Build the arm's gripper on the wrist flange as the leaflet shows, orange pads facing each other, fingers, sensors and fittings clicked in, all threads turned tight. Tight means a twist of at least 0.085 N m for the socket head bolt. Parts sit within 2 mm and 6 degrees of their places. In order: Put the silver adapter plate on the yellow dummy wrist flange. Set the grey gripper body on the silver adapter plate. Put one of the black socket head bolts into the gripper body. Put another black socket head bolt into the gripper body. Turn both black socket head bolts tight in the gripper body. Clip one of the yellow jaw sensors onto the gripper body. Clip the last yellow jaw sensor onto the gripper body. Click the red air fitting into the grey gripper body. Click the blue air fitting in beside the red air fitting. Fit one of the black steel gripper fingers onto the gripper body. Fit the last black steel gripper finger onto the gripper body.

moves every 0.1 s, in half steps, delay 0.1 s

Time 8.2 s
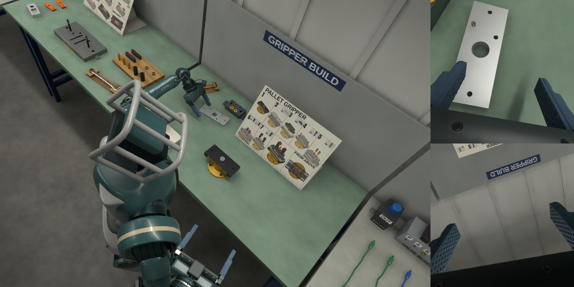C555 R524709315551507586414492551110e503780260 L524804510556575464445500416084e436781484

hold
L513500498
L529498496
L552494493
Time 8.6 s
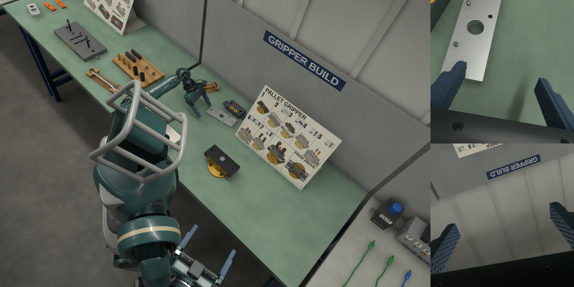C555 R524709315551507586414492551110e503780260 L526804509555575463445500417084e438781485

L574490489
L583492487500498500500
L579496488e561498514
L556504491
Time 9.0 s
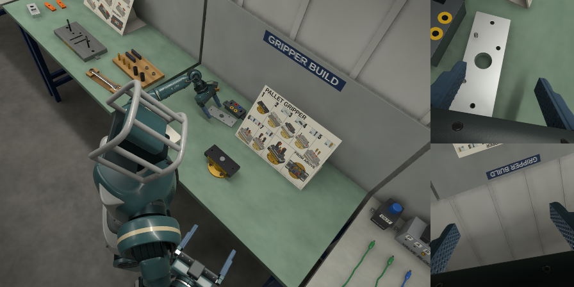C555 R524709315551507586414492551110e503780260 L542803507555575464445499416084e450779490

L532510496
L513510498
hold
hold
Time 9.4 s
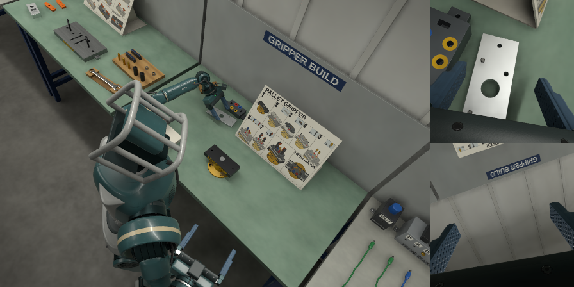C555 R524709315551507586414492551110e503780260 L548805506555575464446500416084e454779490

hold
L500500507
L501504512499502498500
L500516513
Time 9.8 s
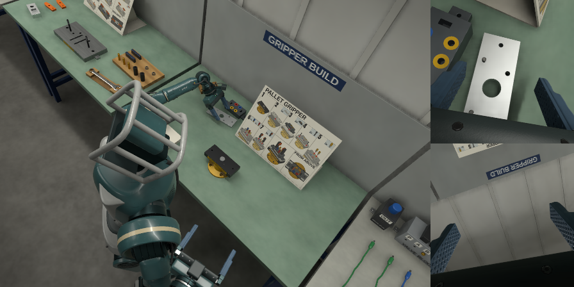C555 R524709315551507586414492551110e503780260 L548805507556575463445500416084e454779490

L501526512499502498500
L502530506
L501530502
L498524501
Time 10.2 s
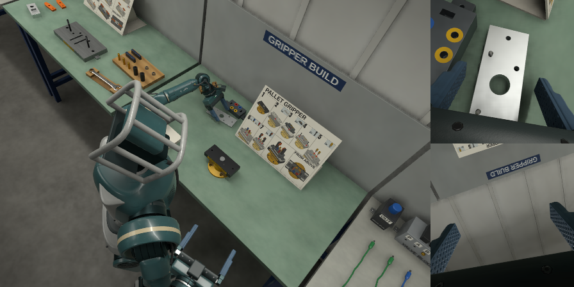C555 R524709315551507586414492551110e503780260 L548811509556574462444500417084e455781489

L498514501
L500506500
hold
hold
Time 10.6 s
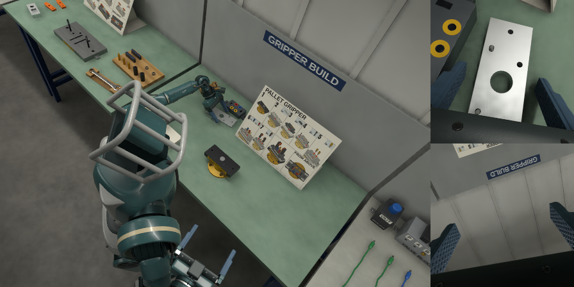C555 R524709315551507586414492551110e503780260 L548813509556574462444500417084e455781489

L500500500500500500461
hold
hold
hold
hold
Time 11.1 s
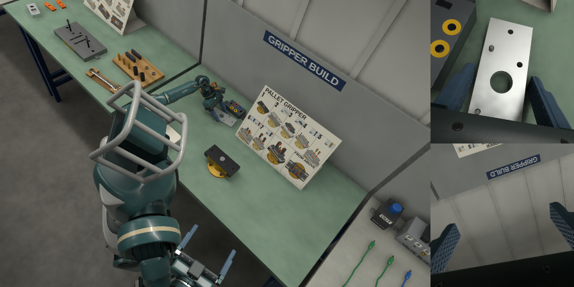C555 R524709315551507586414492551110e503780260 L548813509556574462444500417058e455781489

hold
L500498500
L500490500
L496474498
L484444485500502500500e481490504
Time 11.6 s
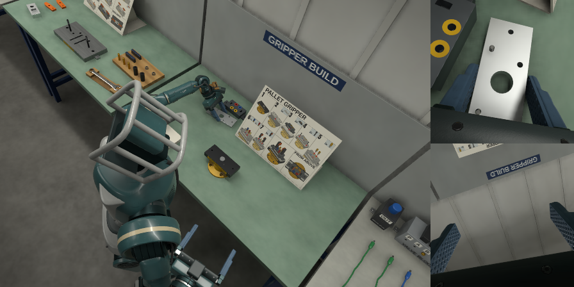C555 R524709315551507586414492551110e503780260 L548812509556574462444499417057e454780489

L467418467500504500500e466488505
L467412440500506500500
L475420414500508500500
L489432396500508500500
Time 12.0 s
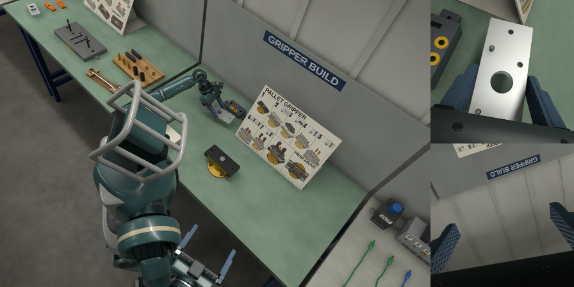C555 R524709315551507586414492551110e503780260 L542796499554574461442500419057e447778490

L499444386500508500500
L508456381499508498500e513506498
L517466380497510500500e529508498
L528476378497510500500e544504502
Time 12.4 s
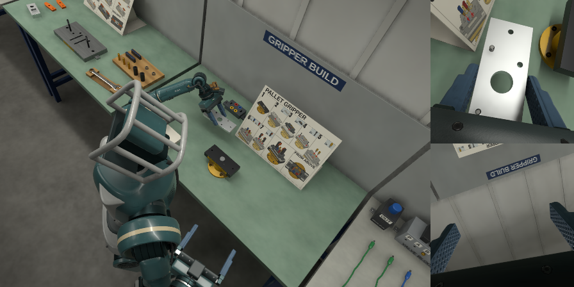C555 R524709315551507586414492551110e503780260 L543785474552575458437500422057e449779490

L538486381500508500500e558504501
L549504393499508498500e570514490
L558518414499508498500e573520480
L550524447499506498500
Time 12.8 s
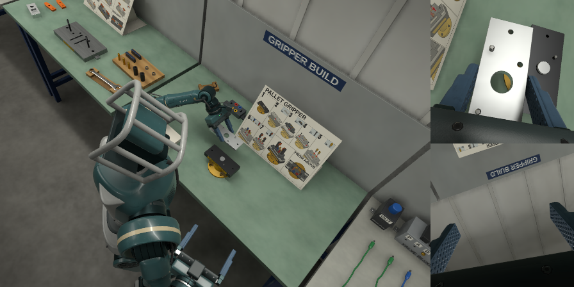C555 R524709315551507586414492551110e503780260 L552784450548575455432500426057e464781488

L536520478499504498500
L518512491
L508512497498502501500
hold
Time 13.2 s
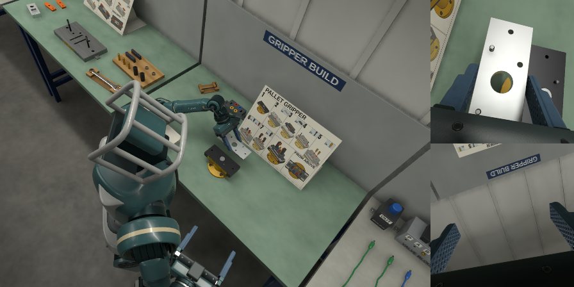C555 R524709314551507586414492551110e503780261 L558787446548575455431501428057e468782486

hold
L493508488
L480510477493500500500
L464514462
